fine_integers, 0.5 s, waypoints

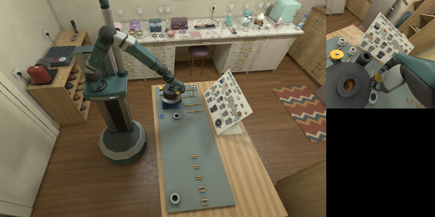R 173 582 1077, 0 0 -100, 22 98 0, 16, tips 17 26 124, 15 68 126, 7 45 69. Base. Camera 985 396 1921, -62 6 -78, 10 99 0
17297,58245,107700,-3407,-31227,52,1559,1698,2585,12440,1512,6772,12572,655,4515,6928,0,0,0

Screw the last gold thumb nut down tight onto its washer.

17339,58239,107756,-3427,-31235,54,0,330,3791,12359,2846,5540,12387,652,4510,6845,1,0,-5
